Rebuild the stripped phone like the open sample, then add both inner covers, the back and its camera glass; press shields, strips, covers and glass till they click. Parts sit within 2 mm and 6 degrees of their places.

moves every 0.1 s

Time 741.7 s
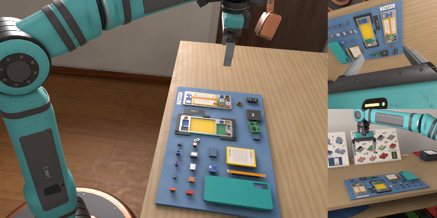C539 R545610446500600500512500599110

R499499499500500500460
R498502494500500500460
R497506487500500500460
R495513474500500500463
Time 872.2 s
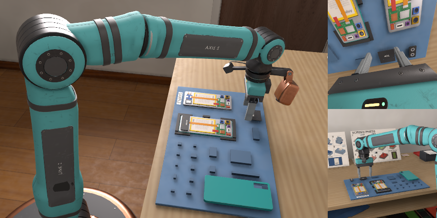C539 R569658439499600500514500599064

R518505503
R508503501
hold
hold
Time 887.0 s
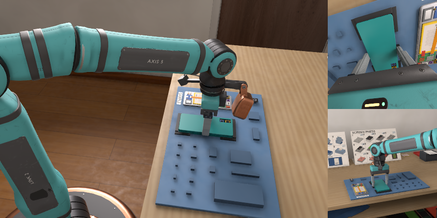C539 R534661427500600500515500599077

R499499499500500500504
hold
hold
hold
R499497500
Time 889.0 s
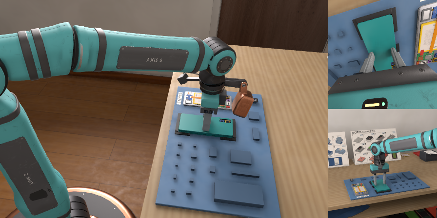C539 R534660427500600500515500599047

R499508500
R499511499
R499515499
R499516499
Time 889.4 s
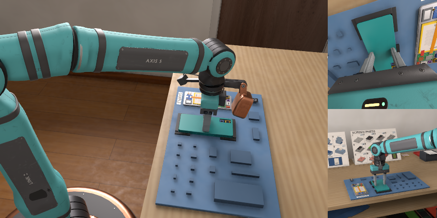C539 R534661427501600500515500599047

R499516499
R499510499
R499499500
R499493499
hold
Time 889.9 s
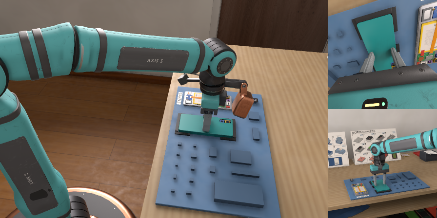C539 R534660427500600500515500599047

R499493499500500500500
hold
hold
R499499500
R500498501500500500487
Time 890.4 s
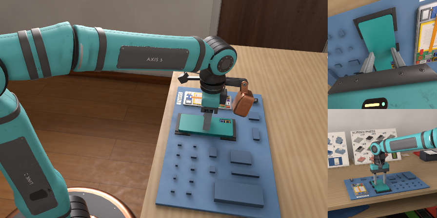C539 R534659427500600500515500599047

R506495506
R515492512
R528492521
R538495529
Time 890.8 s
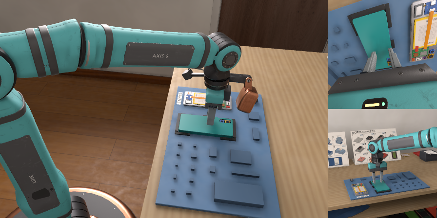C539 R538657430500600500515500599034

R545498535
R548499538
R548499538
R548499537
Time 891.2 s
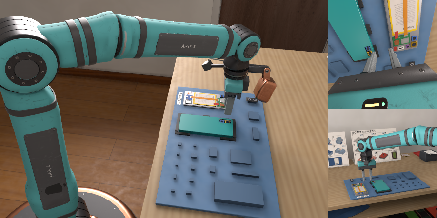C539 R554657442500600499515501599034

R548499537
R547499536
R542501532
R535504526
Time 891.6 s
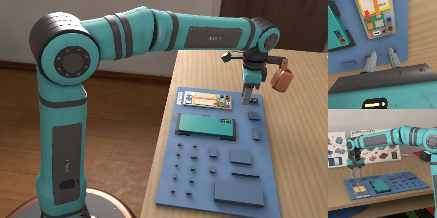C539 R570657455499600499515501599034

R523505517
R514505510
R506503504
hold
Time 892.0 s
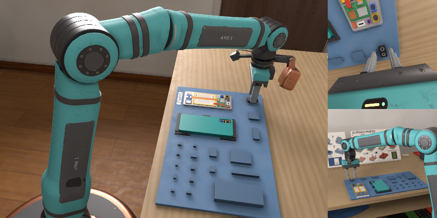C539 R577659460500600500515500599034

hold
hold
R499502499500500500497
R498505500
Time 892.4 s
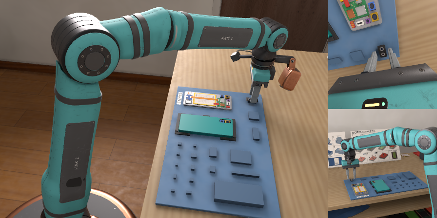C539 R577660460500600500515500599031

R499506500500500500497
hold
R499501499500500500497
hold
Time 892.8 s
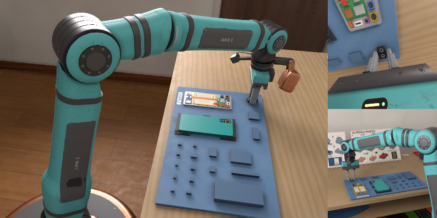C539 R577662460500600500515500599025

R498499499500500500497
hold
R499499499500500500497
hold
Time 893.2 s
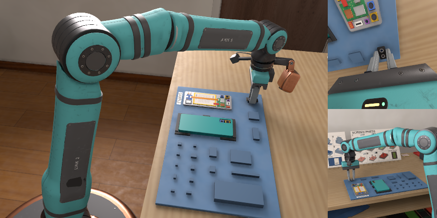C539 R577662460500600500515501599020

R499499499501500500497
hold
hold
hold
R499493499
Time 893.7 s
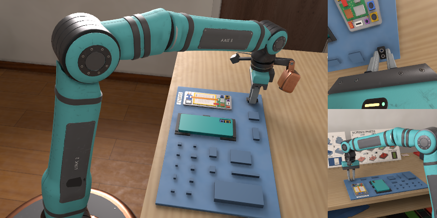C539 R577662460500600500515500599020

R498488498
R493485493
R486486486
R476490476
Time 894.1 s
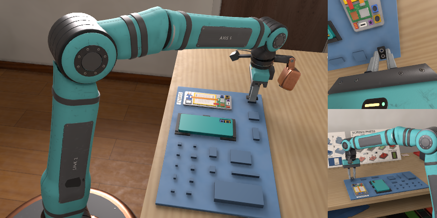C539 R575658458499600500515500599020

R468494467
R462497461
R460498459
R459499459
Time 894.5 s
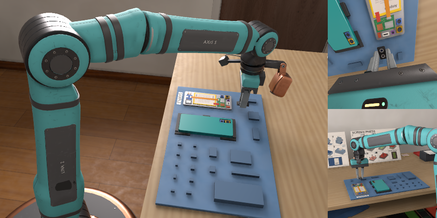C539 R565657448500600501515499599020

R460499459
R465501464
R471503470
R480504479499500500500
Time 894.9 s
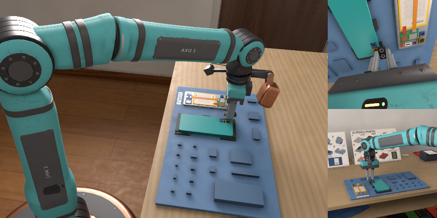C539 R552658434500600501515499599020

R487504487
hold
R497501498
hold
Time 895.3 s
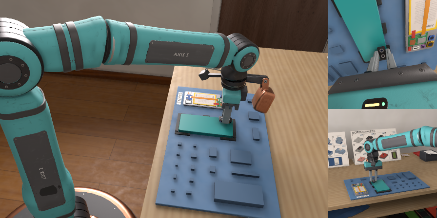C539 R549659431500600500515500599020

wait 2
R499500499
R499502499
R499503499
R499503499
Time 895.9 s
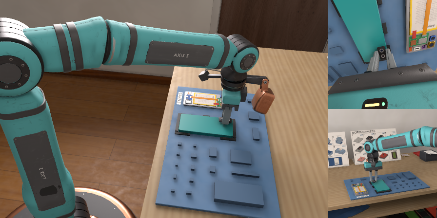C539 R549660431500600500515500599020

hold
hold
R499499500
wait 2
R499499499500500500504
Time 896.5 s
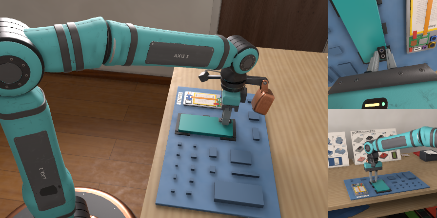C539 R549660431500600500515500599020

hold
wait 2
R499497500
R499495500
R499494500
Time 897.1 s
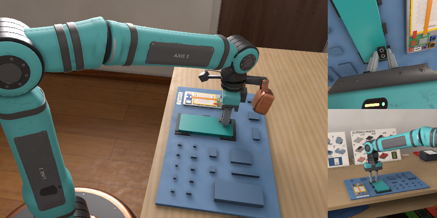C539 R549660431499600500515500599024

hold
hold
R499498499
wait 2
R499499499500500499476
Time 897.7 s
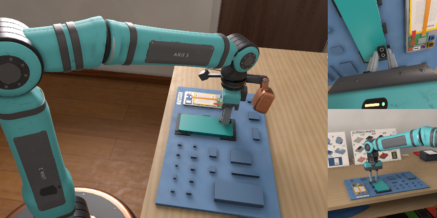C539 R549659431500600500515500599024

hold
hold
hold
hold
R499500500
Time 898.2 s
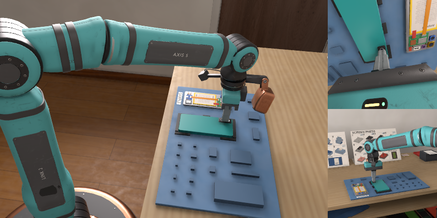C539 R549659431500600500515500599000

R500503500
R500508500
R499511499
R499514499
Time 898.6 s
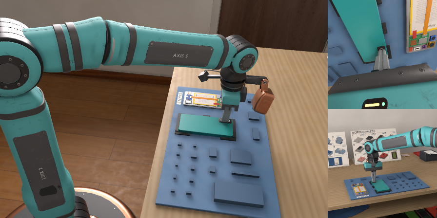C539 R549660431501600500515500599000

R499516499
R499515499500500501500
R499509499
R499498500
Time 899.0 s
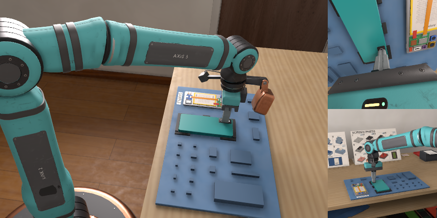C539 R549660431500600500515500599000

R499493500
R499492500
R498493499
hold
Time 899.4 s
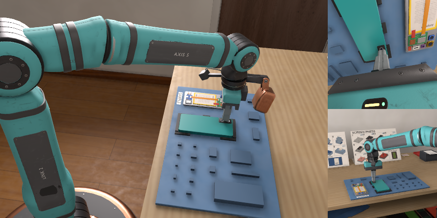C539 R549659431500600500515500599000

hold
hold
R499493500500500500540
R499485500500500500540
R499472500500500500540
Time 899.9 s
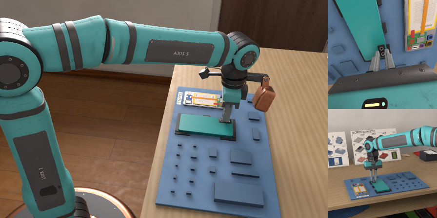C539 R549657431500600500515500599025

R499460499500500500535
R499448499
R499440499
R499440499
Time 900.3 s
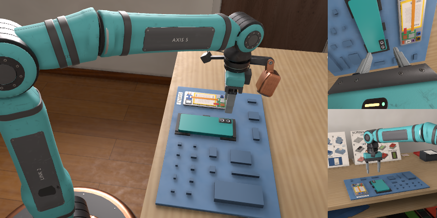C539 R549642431500600500515500599060

R499445499
R499458499
R499472500
R499485500
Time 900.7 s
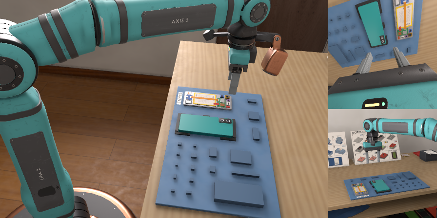C539 R549626431500600500515500599060

hold
hold
hold
hold
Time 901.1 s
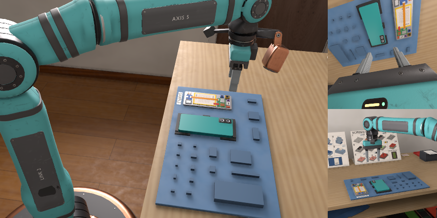C539 R549625431500600500515500599060

hold
hold
hold
hold
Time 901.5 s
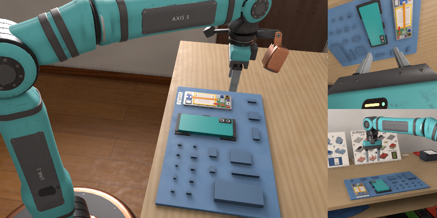C539 R549625431500600500515500599060

hold
hold
hold
hold
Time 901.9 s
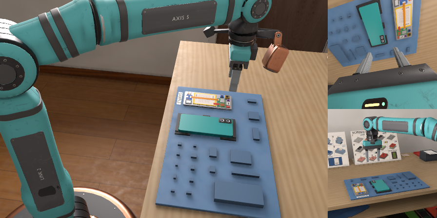C539 R549625431500600500515500599060

done
